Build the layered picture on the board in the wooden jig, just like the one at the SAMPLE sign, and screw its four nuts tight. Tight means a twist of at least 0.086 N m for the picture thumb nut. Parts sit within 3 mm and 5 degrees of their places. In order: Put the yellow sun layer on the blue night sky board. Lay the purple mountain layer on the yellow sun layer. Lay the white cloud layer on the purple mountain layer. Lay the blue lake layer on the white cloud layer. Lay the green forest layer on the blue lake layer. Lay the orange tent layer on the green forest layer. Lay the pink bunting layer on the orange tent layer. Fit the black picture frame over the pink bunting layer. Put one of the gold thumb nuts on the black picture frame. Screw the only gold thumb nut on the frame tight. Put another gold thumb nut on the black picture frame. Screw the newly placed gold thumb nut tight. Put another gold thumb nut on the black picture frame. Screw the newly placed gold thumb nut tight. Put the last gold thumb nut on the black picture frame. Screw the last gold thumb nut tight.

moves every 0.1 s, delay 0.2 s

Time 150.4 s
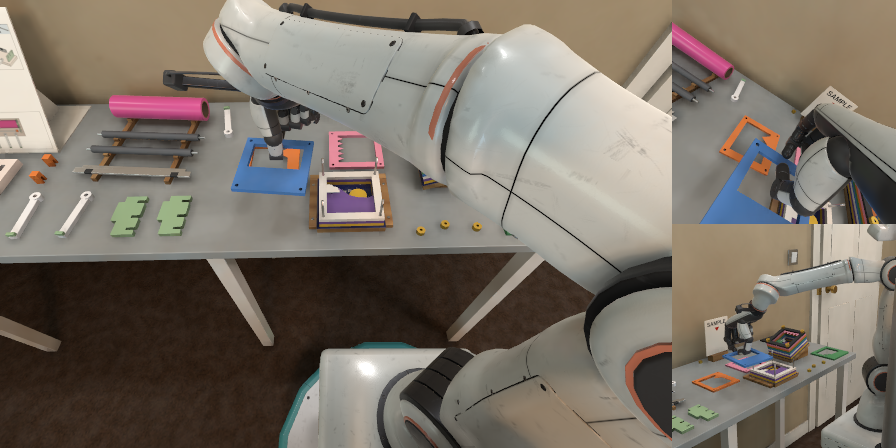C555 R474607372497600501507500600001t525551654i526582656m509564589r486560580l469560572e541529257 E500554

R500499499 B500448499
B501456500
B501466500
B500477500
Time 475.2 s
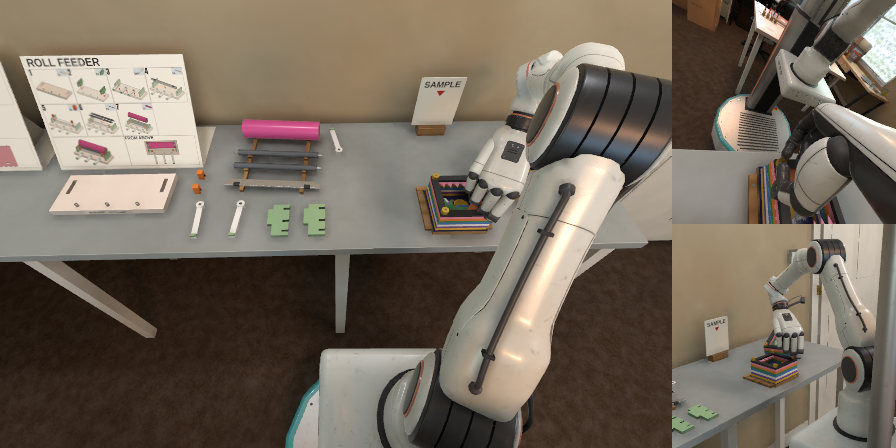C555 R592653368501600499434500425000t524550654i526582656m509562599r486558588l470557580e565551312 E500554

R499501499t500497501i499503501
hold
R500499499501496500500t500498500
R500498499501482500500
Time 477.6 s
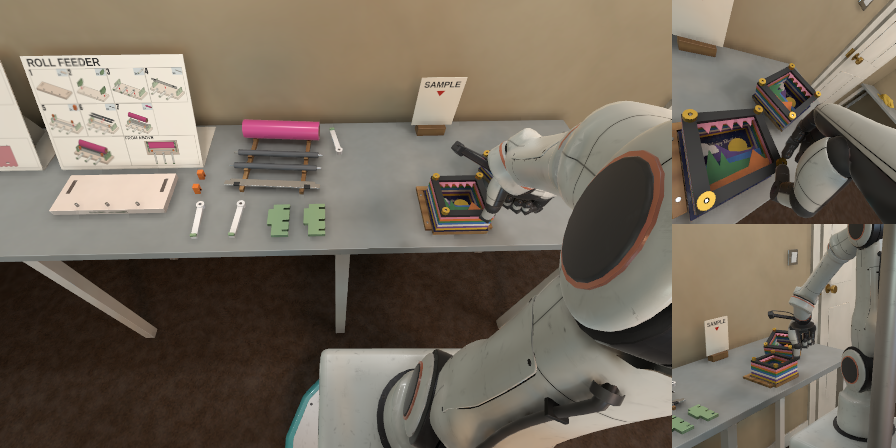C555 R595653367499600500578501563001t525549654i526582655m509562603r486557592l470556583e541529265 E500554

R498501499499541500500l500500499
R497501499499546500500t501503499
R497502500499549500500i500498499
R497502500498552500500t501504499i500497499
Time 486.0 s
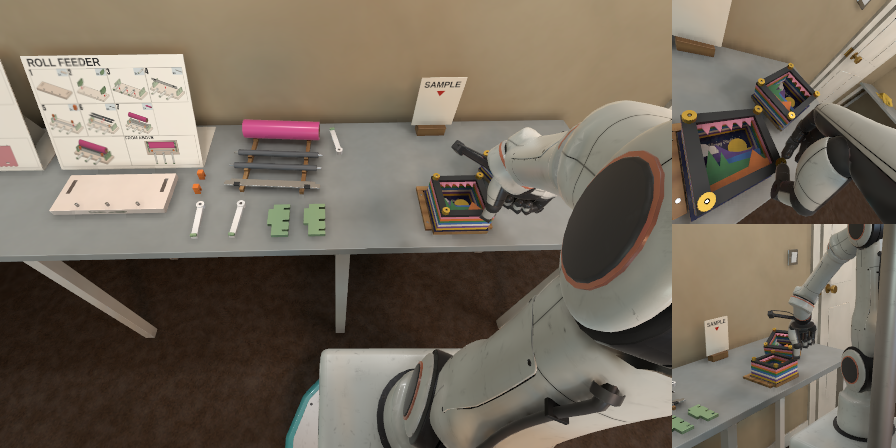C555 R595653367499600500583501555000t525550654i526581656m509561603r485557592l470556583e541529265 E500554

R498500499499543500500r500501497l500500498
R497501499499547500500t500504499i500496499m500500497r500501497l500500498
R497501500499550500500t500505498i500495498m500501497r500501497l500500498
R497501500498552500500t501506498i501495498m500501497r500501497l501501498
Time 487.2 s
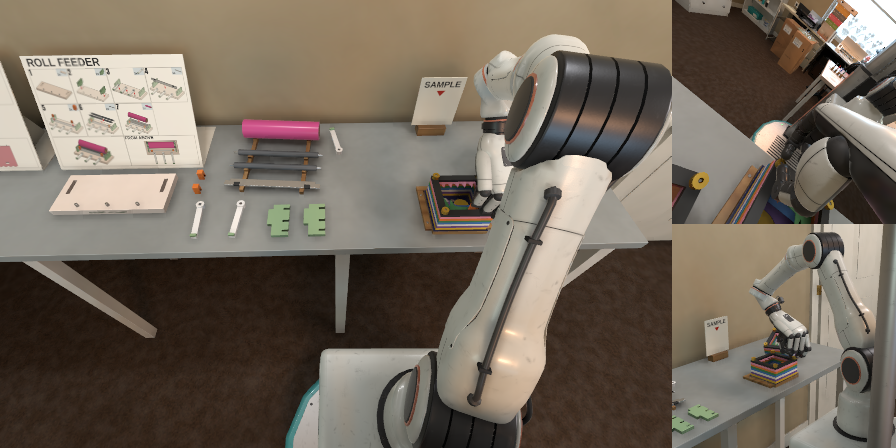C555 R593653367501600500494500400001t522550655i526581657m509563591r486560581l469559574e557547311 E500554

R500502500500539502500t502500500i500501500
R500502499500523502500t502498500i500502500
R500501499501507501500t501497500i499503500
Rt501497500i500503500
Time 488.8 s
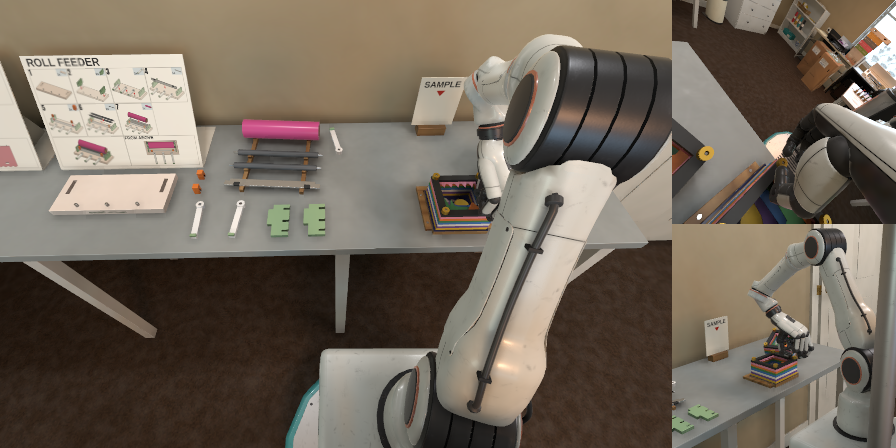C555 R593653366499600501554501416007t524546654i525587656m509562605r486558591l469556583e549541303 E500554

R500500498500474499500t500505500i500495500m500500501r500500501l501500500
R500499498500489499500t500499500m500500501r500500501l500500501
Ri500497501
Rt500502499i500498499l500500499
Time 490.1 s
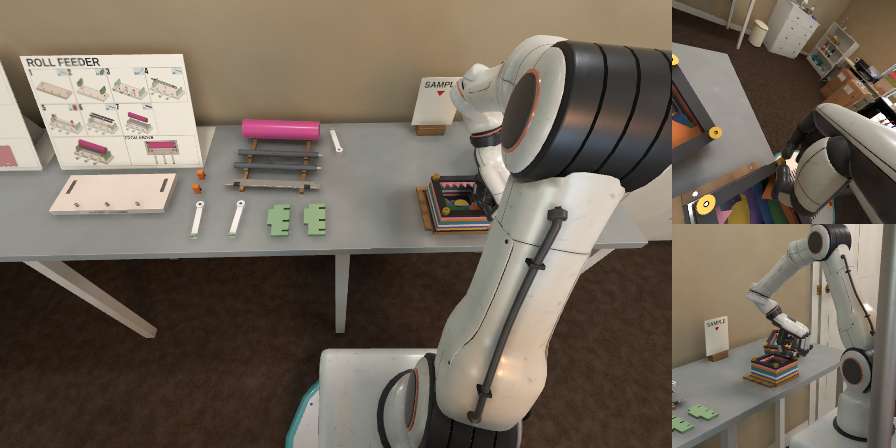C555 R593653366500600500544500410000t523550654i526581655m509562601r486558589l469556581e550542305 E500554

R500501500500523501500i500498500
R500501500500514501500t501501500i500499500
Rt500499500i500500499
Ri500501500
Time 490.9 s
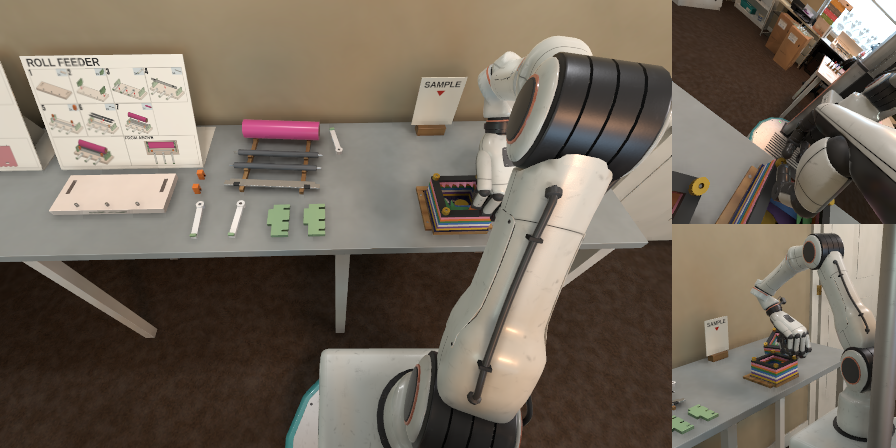C555 R593653367500600500509500400002t522549654i526583655m509562601r486558589l469556581e555546310 E500554

Rt501499500i500502501m500500502r500500502l500500502
Rt502500501m500500503r500500503
Rm500500503l500500502
Rm500500503r500500503l501500502
Ri499501501
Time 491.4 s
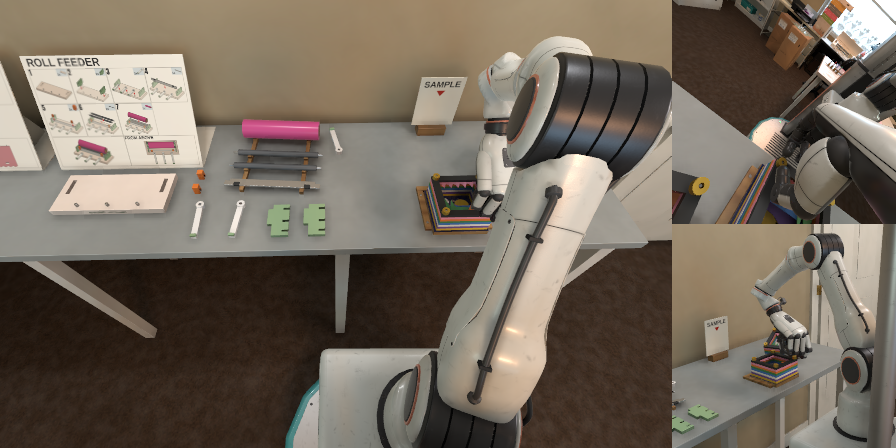C555 R593653367500600500509500400006t524547655i526586656m509561604r486558592l469556583e555546310 E500554

Rt500501500l501499501
Rt500502500i500499500
Rt501504498i501496498m500500498r500500498l500500498
Rt500505500i501495500m500501500r500499500l500500501
Rt500499500l500500501
R500500498i500496501
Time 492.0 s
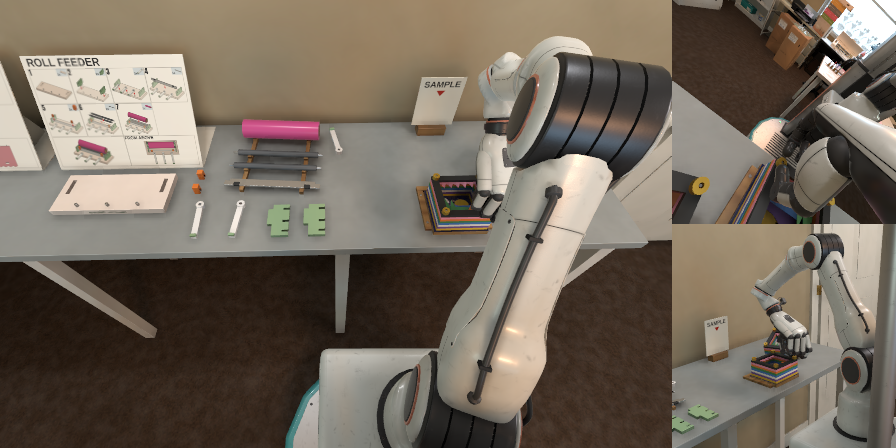C555 R593653367500600500509500400002t525550654i526584656m509561604r486557593l470556583e555546310 E500554

R500500498t500502498i500498498r500501499l500500499
Rm500500498r499501498l501500498
Rt500506499i500498499m500500496r500501497l501501497
R500500499500506500500m500500496r500500497l501501497
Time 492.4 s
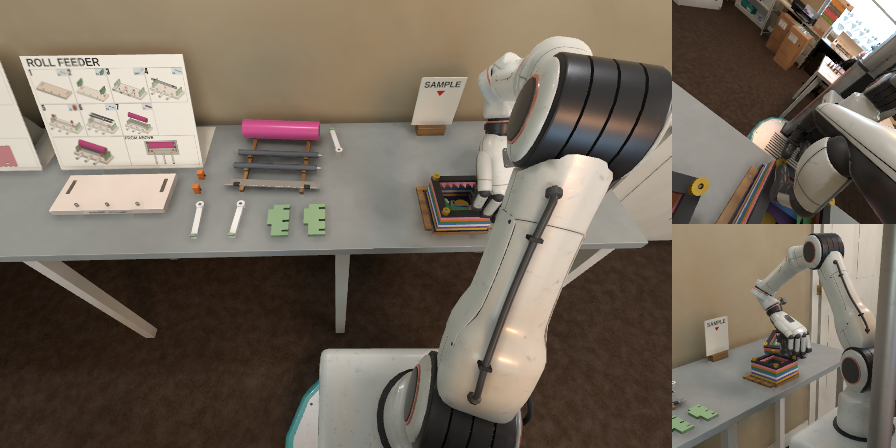C555 R593653367500600500509500400002t524549654i526582655m509562604r486557592l470556584e555546310 E500554

R500499499500516500500m500500497r500500497
R500500500500526500500t501504499
R500501500500534500500l500500499
R500501500500537501500
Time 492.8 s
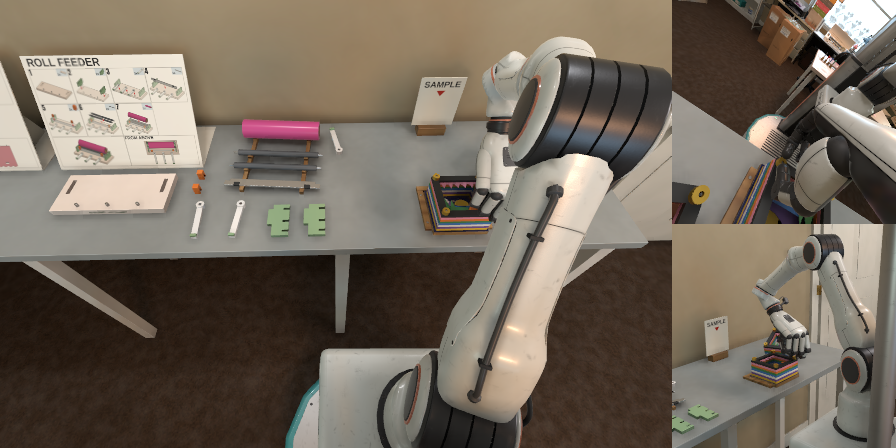C555 R593653367500600500487500401000t523550654i526582656m509562600r486557589l470557581e558548312 E500554

R501501500500537501500
R502501500501530501500
R501501499501523501500t503503499
R501501499501514500500t501501500i500499500
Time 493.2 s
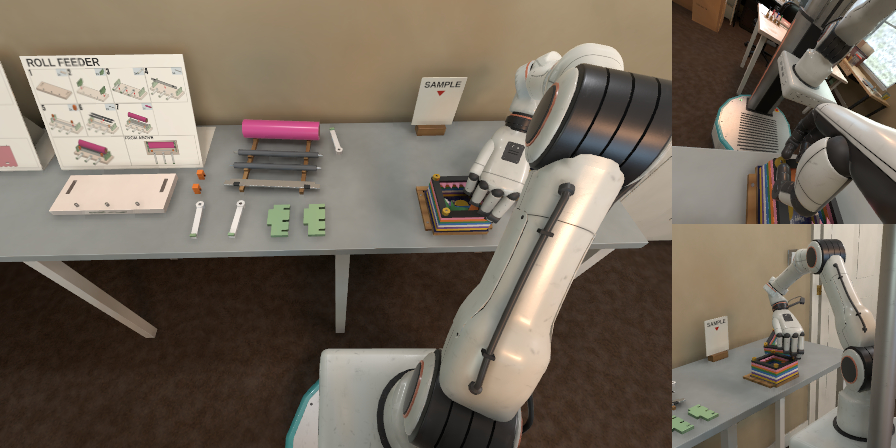C555 R592653368500600499443499418000t523551654i526582656m509562600r486557589l470557580e565551312 E500554

Rt500500499i500500501
Rt500499500i500501500
Rt500498500i500502500
Rt500497501i499503500
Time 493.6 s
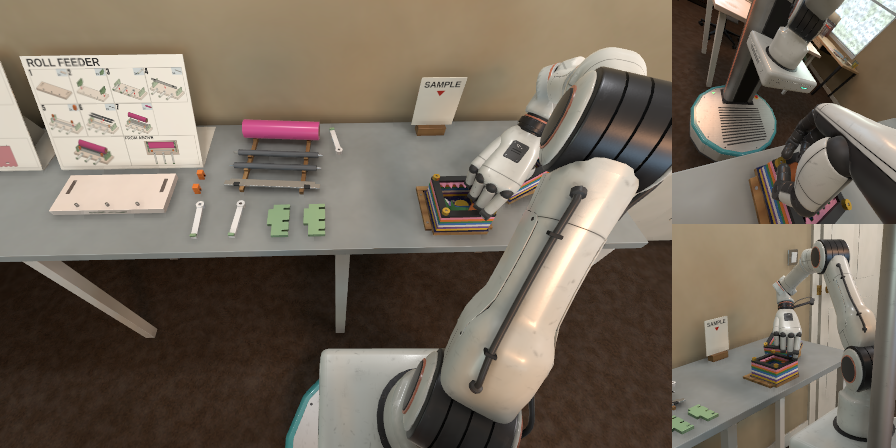C555 R593653368500600500430500429001t522550654i526582656m509562600r486557589l470557580e566551311 E500554

Rt500497500
Rt500499500i500502500
Rt501499500m500500501r500500501l500500501
Ri500501500m500500503r500500503l500500502
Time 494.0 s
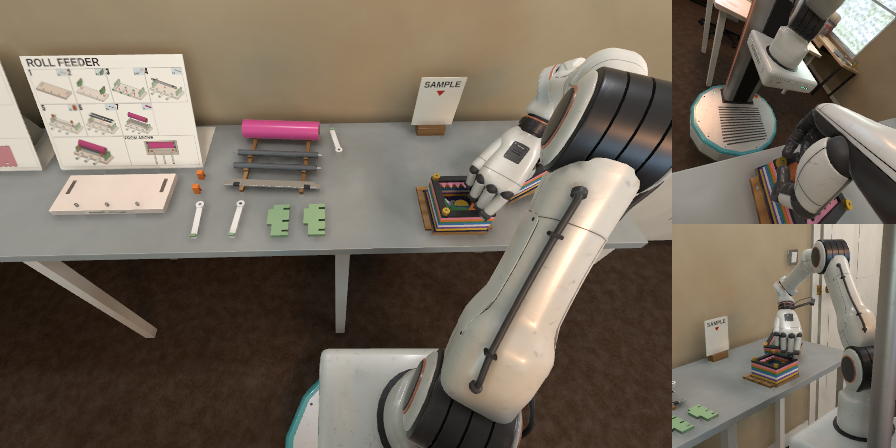C555 R593654368500600500430500429005t522547654i525585656m509562600r486557589l470557580e566551311 E500554

Rl500500502
Rt501500500i499501500m499500503r500500503l500500502
Rm499500503r500500503
Rt501499500l501499502
R500494499t501496500i500504500
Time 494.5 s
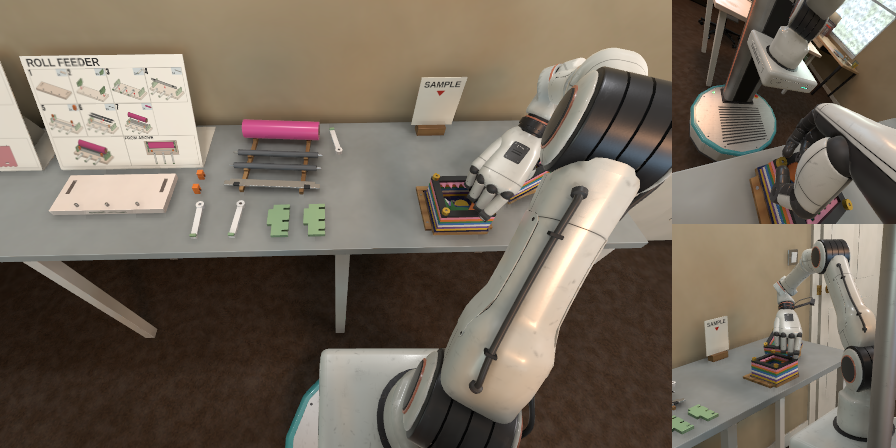C555 R593654368500600500430500429006t524547654i525587656m509562604r486557593l469556583e566551311 E500554

R500485499
R499476499
R500471499t500500501i499500500
R500472499t499495501i499505500
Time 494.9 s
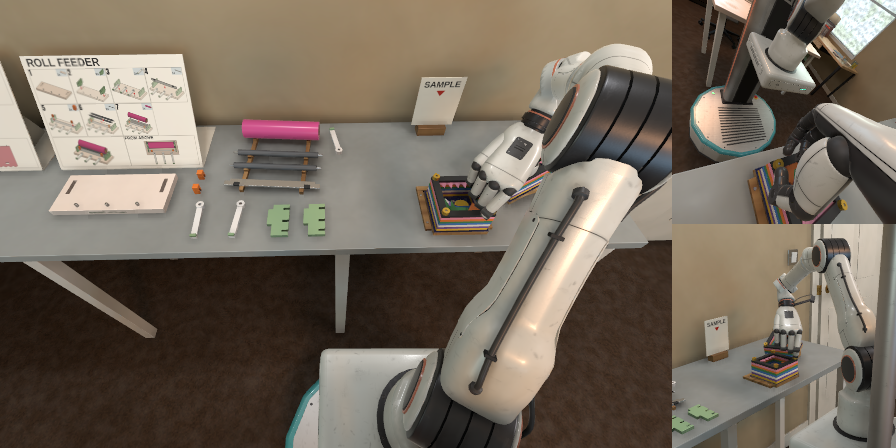C555 R593648368500600500430500429012t525543654i525591656m509562605r486557594l470556584e566549310 E500554

R501478498500499499500t499489502i499510500
R503480495501494494500t499490501i499509500
R506480490504489488500t499495500
R509481486506485485500t500499499
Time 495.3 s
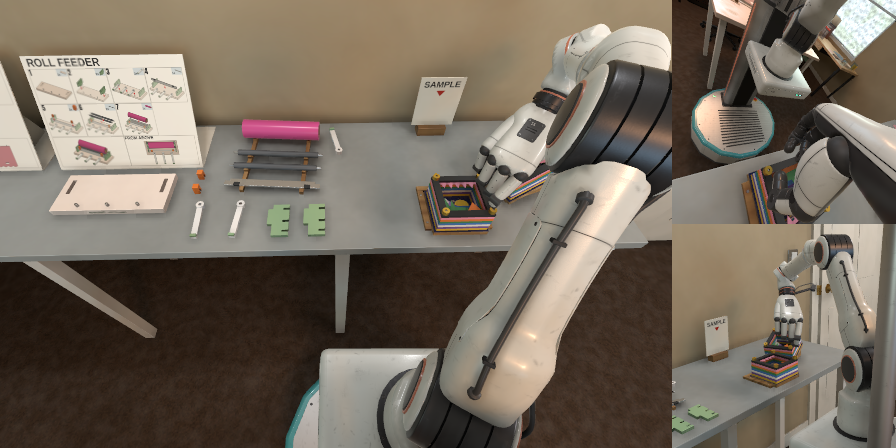C555 R594637367504600502433504426026t524534656i524599656m509562605r486557594l470556584e563546306 E500554

R510485483507483484500
R511488483508481484500
R512488483509481484500
R513488482510481485500
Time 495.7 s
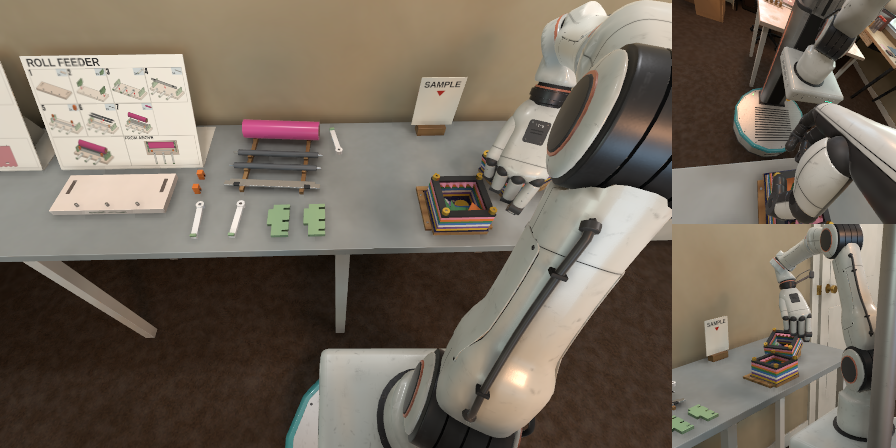C555 R600631361525595517457527414027t523533655i524600656m509562605r486557594l470556584e552535291 E500554

R512488482511480486500
R511490484511481488500
R510492486509485490500
R507494490506490494500
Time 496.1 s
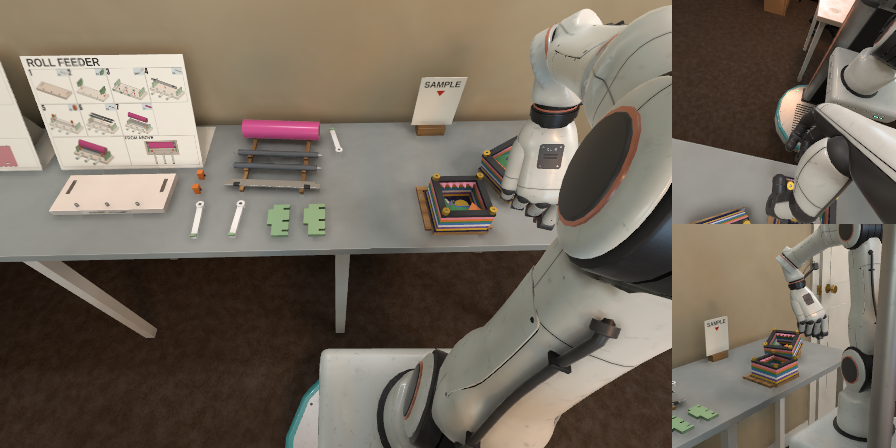C555 R606626356535584542491547412027t523533655i524600656m509562605r486557594l470556584e542529269 E500554

R503497496502496498500
hold
hold
hold
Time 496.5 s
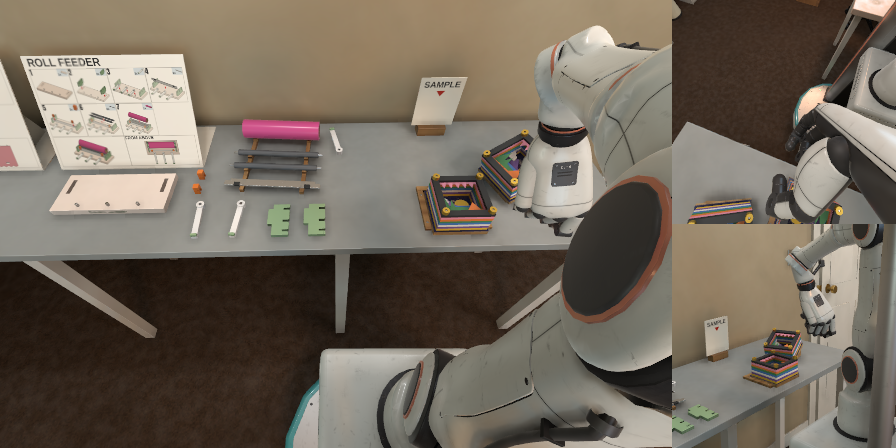C555 R608624354535579550502552415027t523533655i524600656m509562605r486557594l470556584e539529261 E500554

hold
Rt501500500i500501501
Rt522512504i499515506m500500511r500499502
Rt554538498i501551509m498519550r499502529l500498509
Rt566565481i504583492m496584571r494545571l494513544
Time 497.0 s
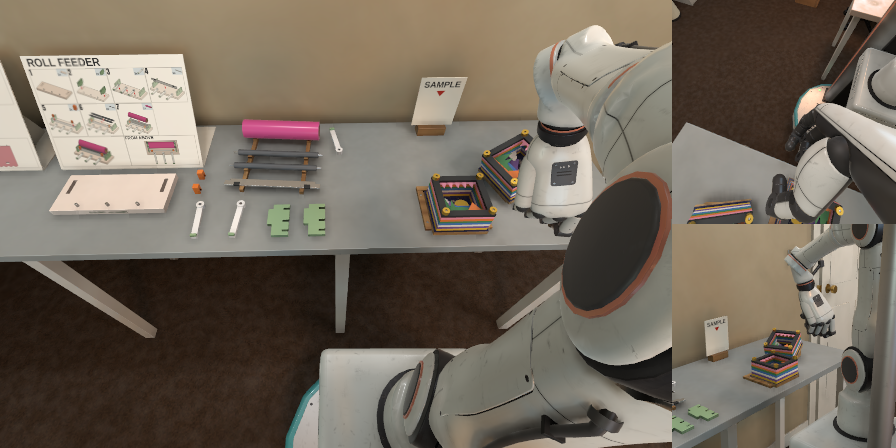C555 R608624354536579549502552415027t525533655i523602657m509562606r486557594l470556584e539529261 E500554

Rt545580460i513577476m498644529r489620559l480566561
Rt501578451i512541479m500622488r491640507l470611527
Rt484549467i509514489r496588477l479597489
Rt490517486i504505495m501513490l490544479
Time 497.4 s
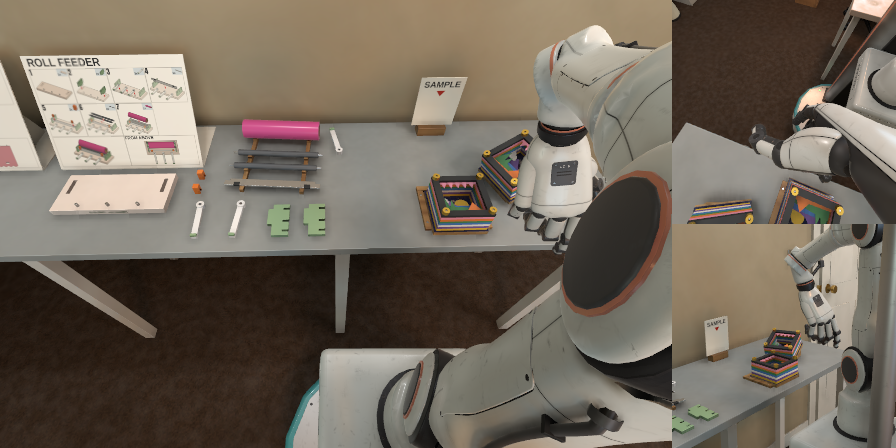C555 R608624354536580549502552414050t599626619i534697645m505697663r476671664l448622649e539529261 E500554

Rt495499504i503497503m500486511r501498502l497508493
Rt494487516i503484515m500421528r503453524l500486510
Rt482479524i503465527m501361490r507382508l513435521
Rt470473521i503470521m502376429r509367445l526393486
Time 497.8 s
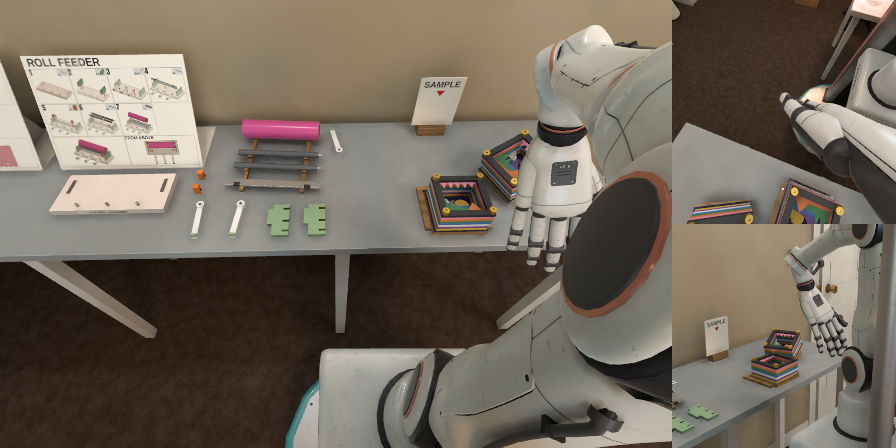C555 R608624354536579549502552415025t582640613i539694648m506680672r477683658l440663631e539529261 E500554

Rt471483510m501438415r507419417l525410440
Rt482489505i500487506r503479441l520461437
Rt492496502l505495469
R500500499t499496501m500501496r500500496l501500493
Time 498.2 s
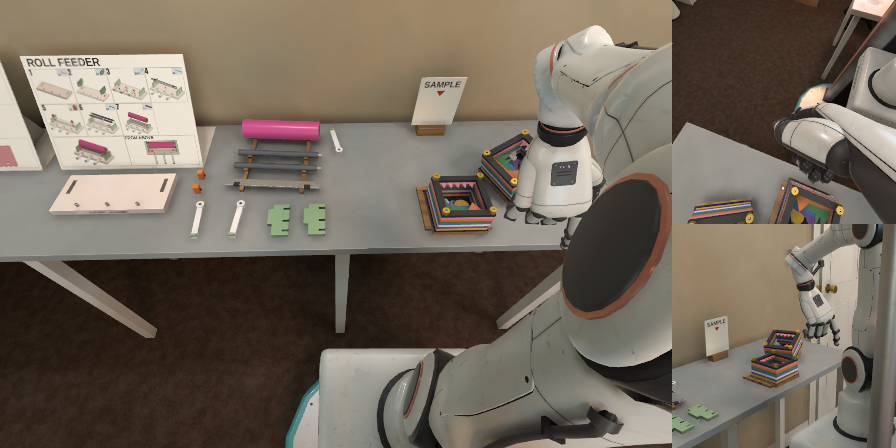C555 R608624354536579549502552415000t549615634i542662670m507557595r486553592l469552588e539529261 E500554

R498501500r500500497l500501494
R493503503501499502500t500498500r500500497l499502496
R487507508503497506500r500500497l500500497
R479512512505496509500r500500497l500500499
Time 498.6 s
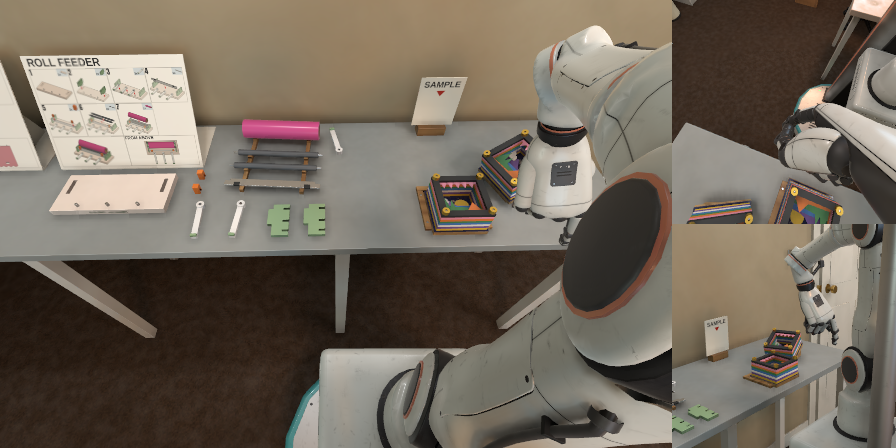C555 R606625355534580550502553415000t547611635i541656673m507558591r486552587l469553578e539529261 E500554

R473516516506496512500r500501497
R469518519506495515500
R468519520506495515500
R469520521506495514500
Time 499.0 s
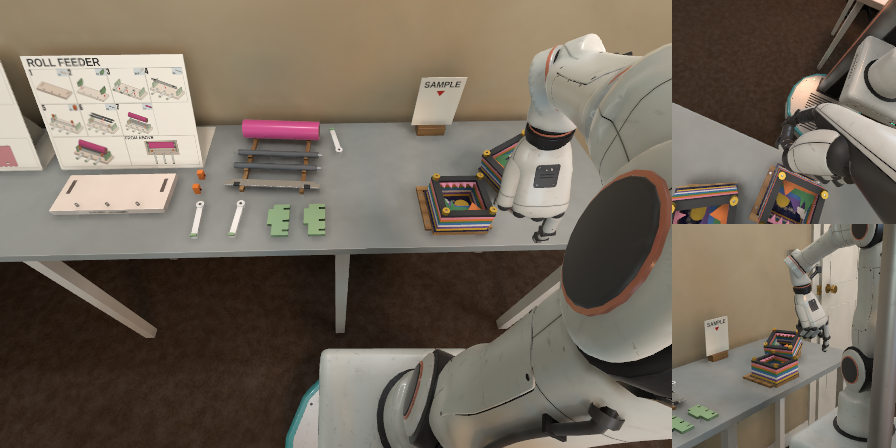C555 R594632362518580558497559419000t546611635i541656673m507558591r486553584l469553577e540529263 E500554

R472521521505496512500
R479522520504497509500
R485521519503498505500
R489517515
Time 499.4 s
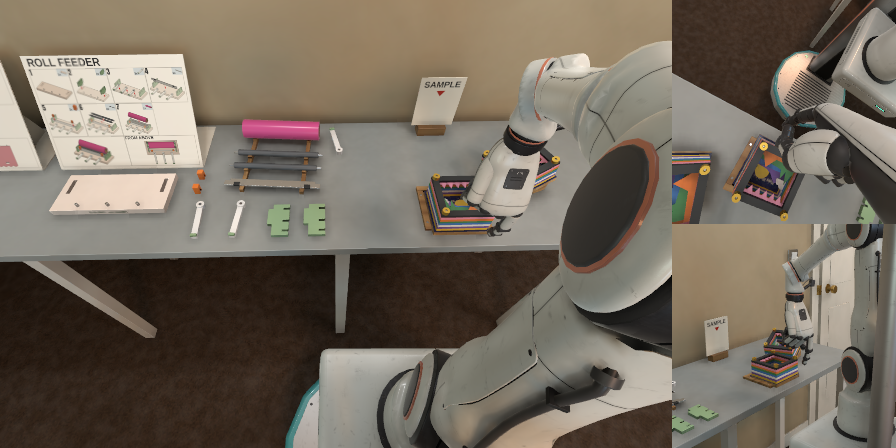C555 R582641372502577563490563423000t546611635i541656673m507558591r486553584l469553577e543529270 E500554

R493511510
R498504504501499501500
hold
hold
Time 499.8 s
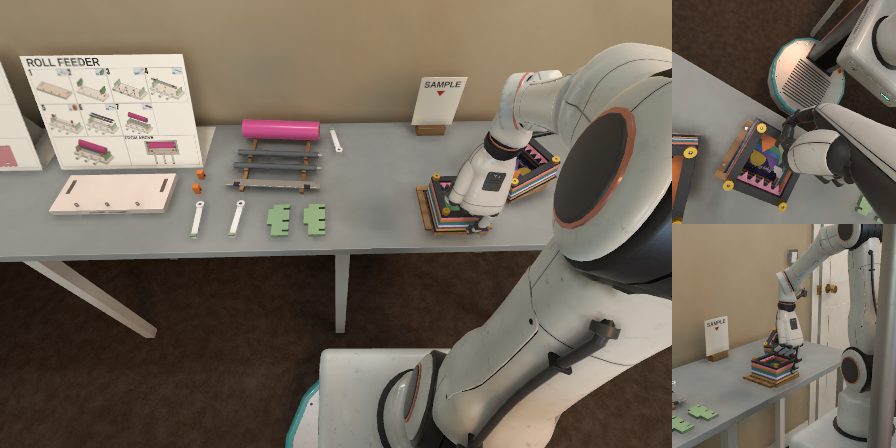C555 R578647377500577564490564424000t546611635i541656673m507558591r486553584l469553577e544530275 E500554

hold
R500500503
R500500506
R500500506
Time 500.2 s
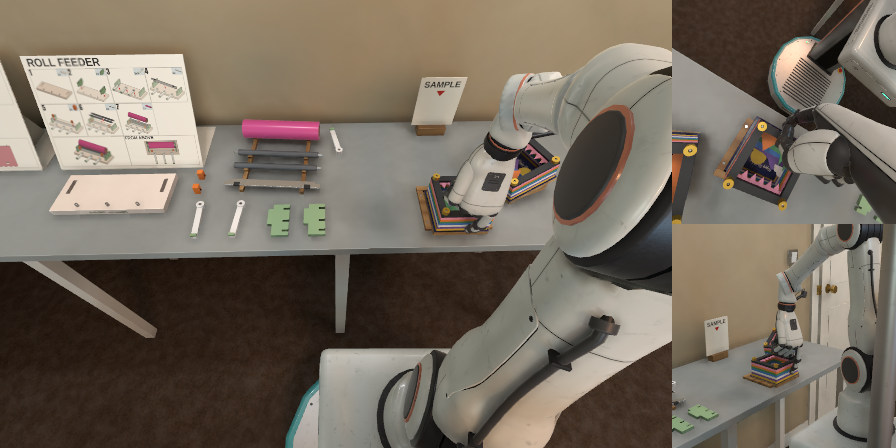C555 R578646377499576565490564424000t546611635i541656673m507558591r486553584l469553577e544530275 E500554

R500500504
R500499503
R500499503500500500500
R500499503
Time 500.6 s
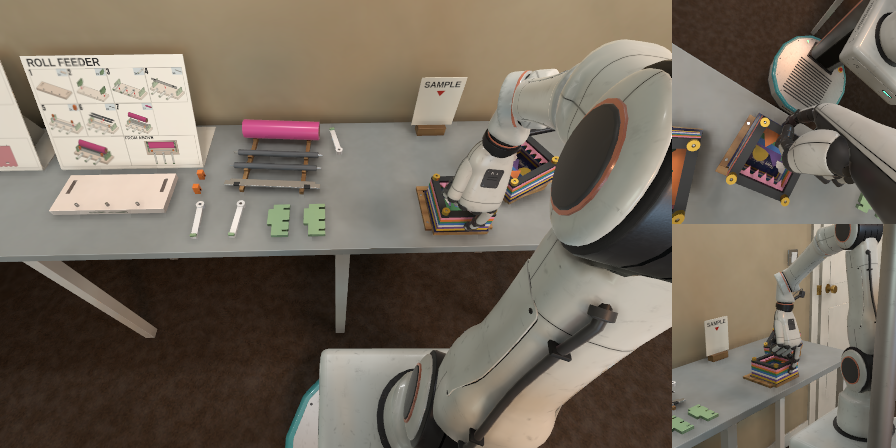C555 R578647379499577564490564424000t546611635i541657672m507558591r486553584l469553577e545531277 E500554

R500500503i499499500
hold
Ri499498500
hold
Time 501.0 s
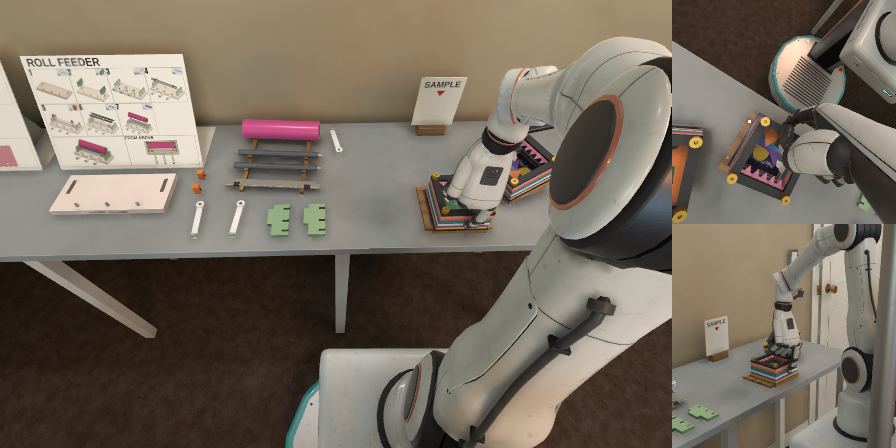C555 R578647381499577564490564424000t546611635i541657672m507558591r486553584l469553577e545531278 E500554

Ri500498501
R500498499i500498501
R500496492
R502492484
R507484475
